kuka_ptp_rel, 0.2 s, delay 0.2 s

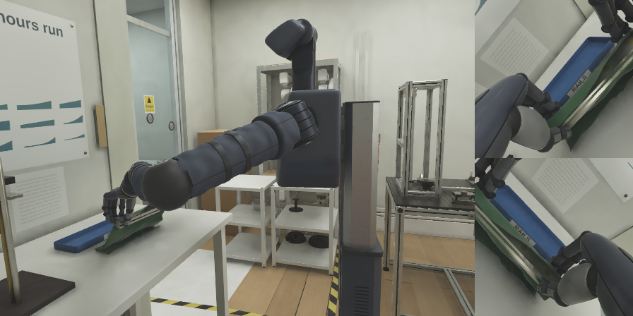R joints 76 18 -96 102 22 -83 88, 576 3 102, 27 -7 -96, 96 7 27, 16, tips 20 28 126, 20 62 128, 3 56 129, -13 47 121, -28 49 110. L joints 65 51 -79 104 38 -42 40, 612 164 105, 27 -6 -96, -85 46 -27, 17, tips 19 -24 126, 21 -58 128, 2 -54 129, -13 -48 122, -28 -49 109. Torso joints 786. Base. Camera 1 976 421, 26 -95 -14, -97 -26 -4

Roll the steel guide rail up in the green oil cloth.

R: PTP_REL {A1 -2.03, A2 -0.27, A3 -0.02, A4 0.32, A5 1.14, A6 0.00, A7 0.28}
R: GRIP(1.5)
L: PTP_REL {A1 -1.10, A2 0.68, A3 -0.94, A4 0.89, A5 1.55, A6 -1.42, A7 -0.29}
L: GRIP(2.1)
